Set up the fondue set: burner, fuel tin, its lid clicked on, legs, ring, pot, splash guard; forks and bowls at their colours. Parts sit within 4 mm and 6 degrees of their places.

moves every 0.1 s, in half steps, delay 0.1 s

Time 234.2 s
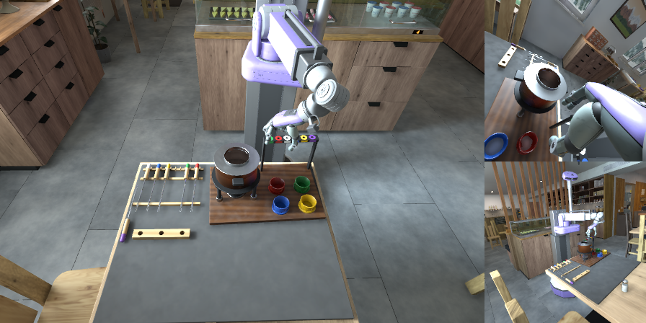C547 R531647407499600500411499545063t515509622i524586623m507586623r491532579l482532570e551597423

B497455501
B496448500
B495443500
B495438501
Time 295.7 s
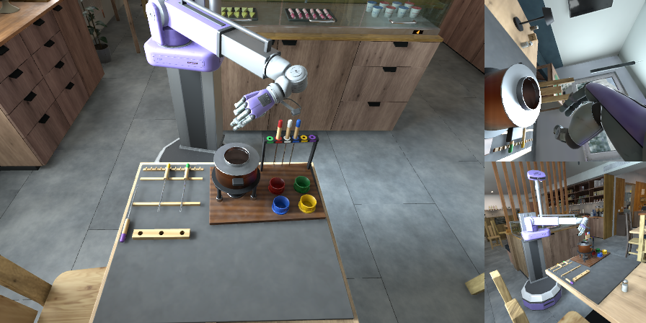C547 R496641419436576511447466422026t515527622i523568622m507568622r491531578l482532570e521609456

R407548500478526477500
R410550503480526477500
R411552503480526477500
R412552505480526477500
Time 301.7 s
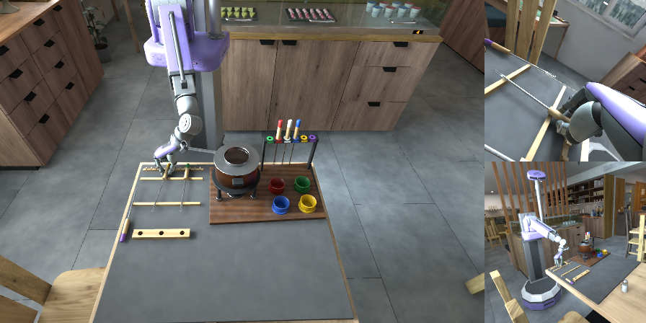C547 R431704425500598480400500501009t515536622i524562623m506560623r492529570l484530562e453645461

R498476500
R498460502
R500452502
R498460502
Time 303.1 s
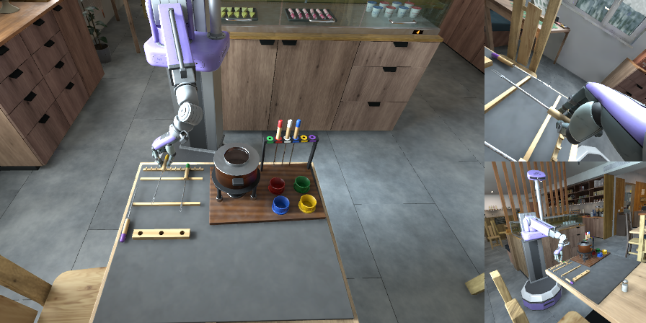C547 R433689424497599483400496496009t515536622i524562623m506560623r492529570l484530562e455633460

R539432474515480518500
R550420468517476522500
R558416467520474523500
R560416467520474523500
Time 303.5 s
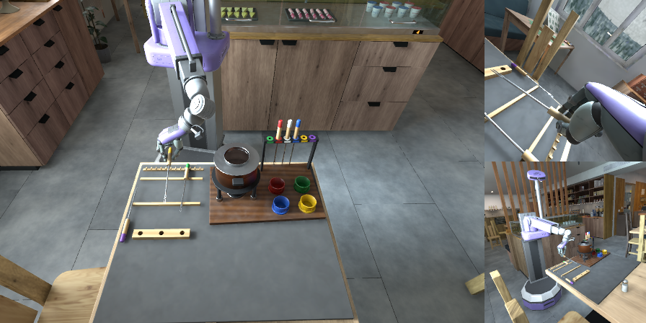C547 R442674418484599494404483479009t515536622i524562623m506560623r492529570l484530562e467624454

R562418469520474523500
R566420470520474523500
R569422474520474523500
R571422475520474523500
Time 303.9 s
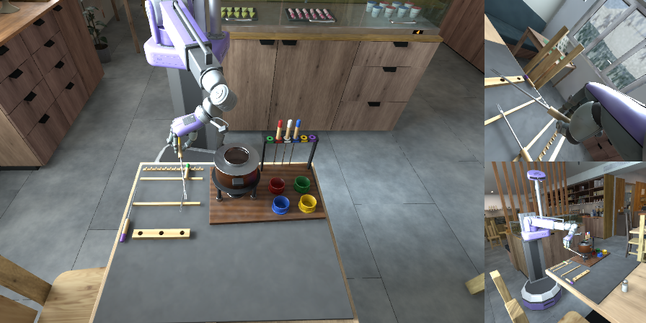C547 R456658412468595503413472459009t515536622i524562623m506560623r492529570l484530562e483614448

R573424477520474523500
R574426479520474523500
R576430483520474523500
R579432486520474523500
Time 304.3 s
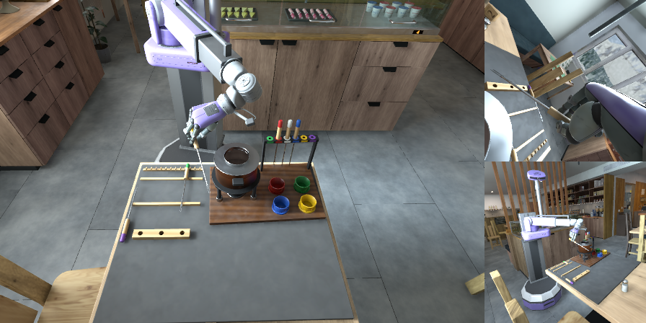C547 R471642408452587509428466440009t515536622i524562623m506560623r492529570l484530562e499605445

R581434490520474523500
R584434492520474523500
R586438495520474523500
R587440499517474522500
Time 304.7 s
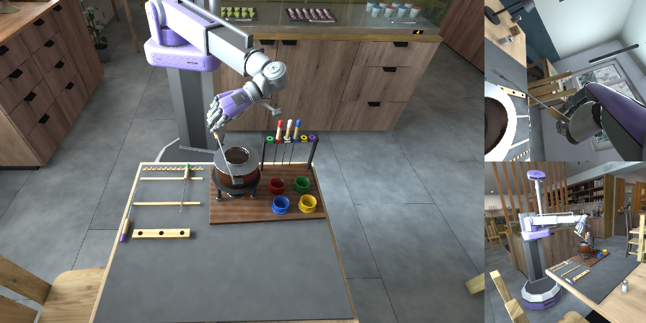C547 R488628406436576510447465423009t515536622i524562623m506560623r492529570l484530562e517598445

R589444503518474524500
R592448507520474523500
R593454512520474523500
R591458517519474521500
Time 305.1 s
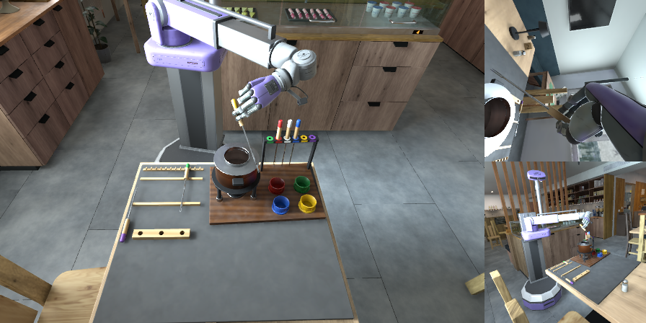C547 R507617407423563506468469410009t515536622i524562623m506560623r492529570l484530562e534592449

R594462520520474523500
R597466526520476523500
R598474532518476524500
R596480536519474521500
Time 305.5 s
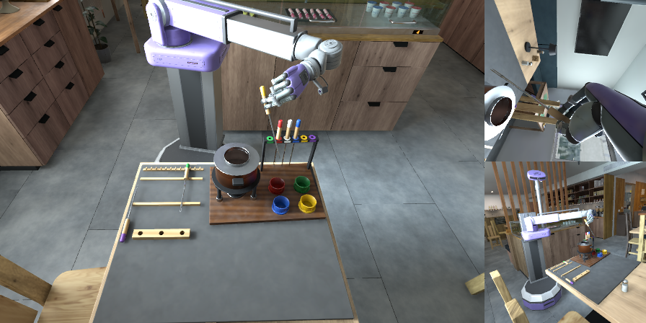C547 R527610412412548499489479403009t515536622i524562623m506560623r492529570l484530562e552590457

R593488543519474521500
R594494547520474523500
R593504553520474523500
R587512556519476521500
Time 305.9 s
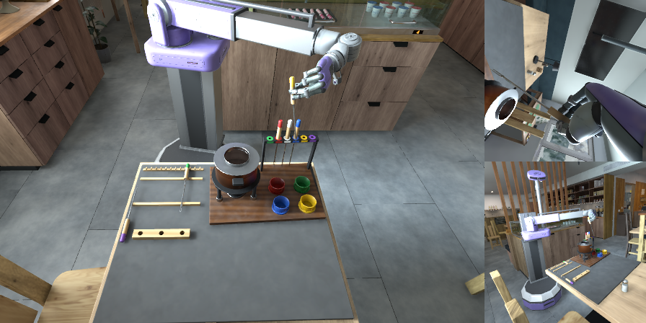C547 R546609421407534488510492401009t515536622i524562623m506560623r492529570l484530562e567591469

R572518552517478520500
R557520544515482516500
R542520534512486512500
R528518526509490509500
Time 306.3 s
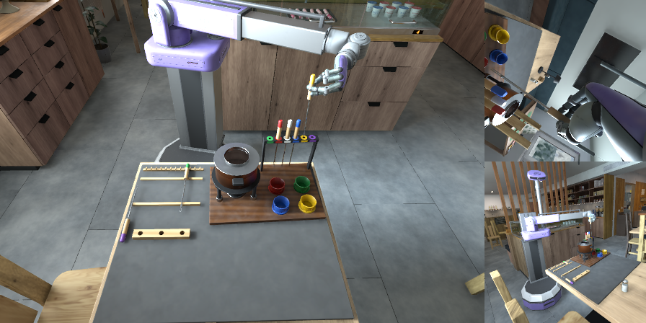C547 R559613430405524478524505403009t515536622i524562623m506560623r492529570l484530562e577595480

R514512514505494505500
R505508505502496502500
hold
R498500500
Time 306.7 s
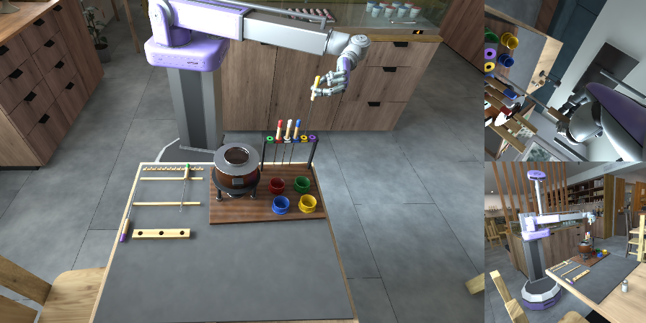C547 R562615432406522475527508404009t515536622i524562623m506560623r492529570l484530562e578597482

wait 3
R494500499
R493502497
R493506497
R496510499
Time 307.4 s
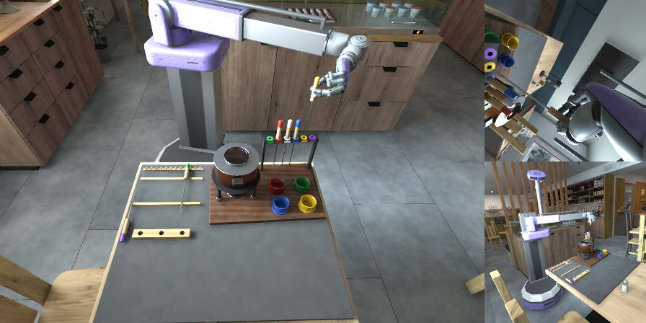C547 R561615432406522476527508404009t515536622i524562623m506560623r492529570l484530562e577598482

R498512500
R500514502
R502520502500500502500
R502530502499498504500
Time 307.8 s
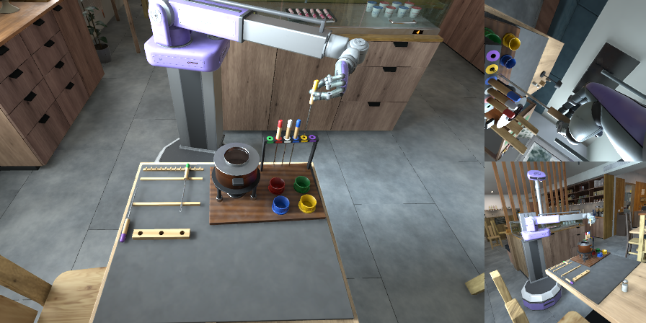C547 R561619432406522476527508404009t515536622i524562623m506560623r492529570l484530562e578601482

R501556504499484504500
R499584504500472502500
R497600505500478500500
R496604503
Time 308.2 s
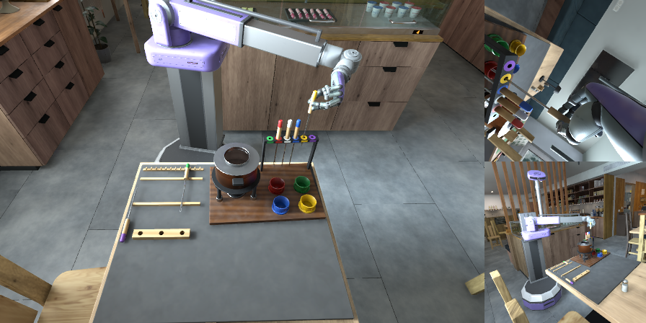C547 R562632432409519464538508408009t515536622i524562623m506560623r492529570l484530562e573616486

R498596500
R498582500502500498500
R498558500
R496534501
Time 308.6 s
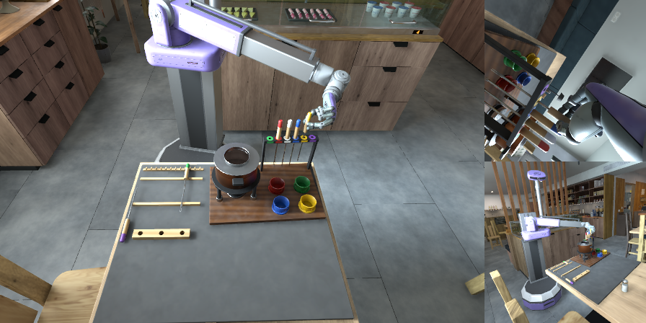C547 R562651432409520463539508408009t515536622i524562623m506560623r492529570l484530562e573631486

R498514500
hold
hold
R498498500
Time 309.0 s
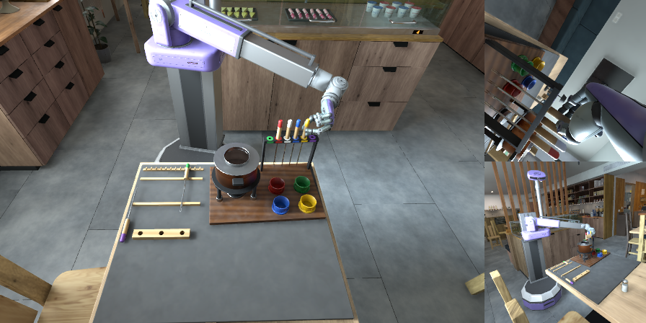C547 R562654432409520463539508408009t515536622i524562623m506560623r492529570l484530562e573632486

hold
Rt501509497i499496499m500495498r500500499l500500501
Rt500499500i500499500m500499500r500500499l500500499
Ri500501500m500501500r500500499l501500500
Rr499500500l501500500
Rt500500499i500501500m500501500r500500501l500500501
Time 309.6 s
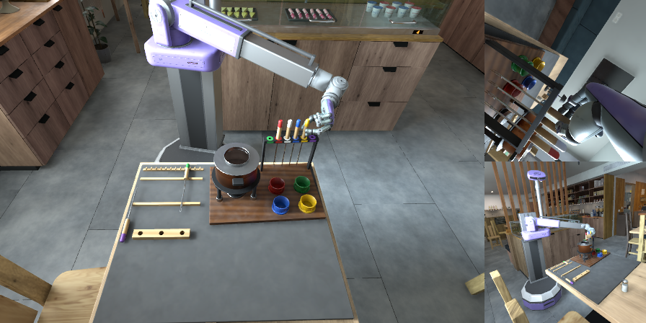C547 R562654432409520463539508408013t515534622i524563623m506561623r492529570l484530561e573632486

Rt500499500i500502500m500501500r500500499
Rt500495500i500505500m500505500r501500500
Rt500493500i500506500m500506499r500501503l500501504
hold
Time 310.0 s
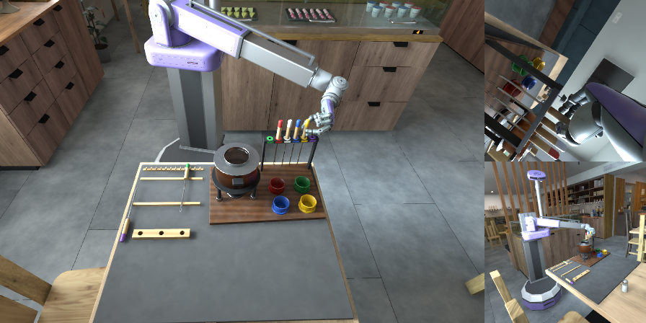C547 R562654432409520463539508408019t515532622i524566623m506564623r492529571l483529562e573632486

Rt500497500i500502500r499501503
Ri500499500m500501500r499501503l499502505
hold
Rr500501502l499502504
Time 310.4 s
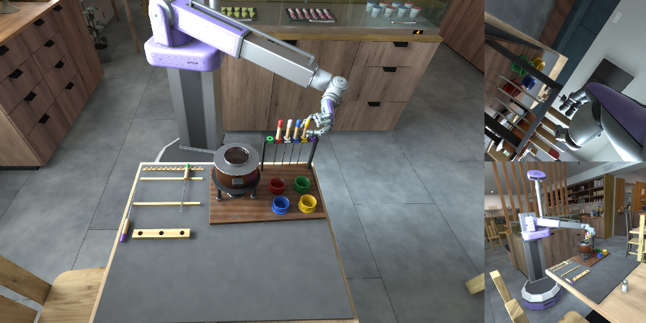C547 R562654432409520463539508408026t515527622i524569623m506568623r491530576l482531567e573632486

Rr500501501
Rl500501502
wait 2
R505496503
R513492506
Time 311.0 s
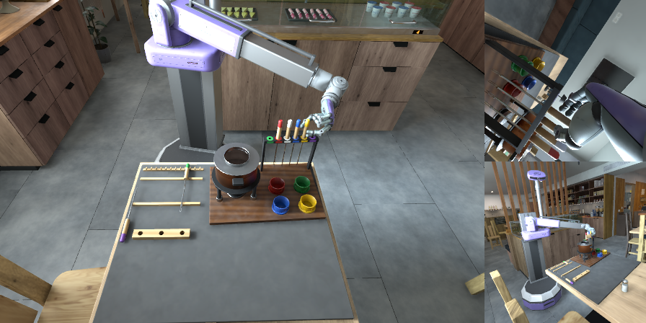C547 R562654432409520463539508408026t515527622i524568623m506568623r491532578l482532570e573632486

R526484510
R530472514
R522444511
R509420505
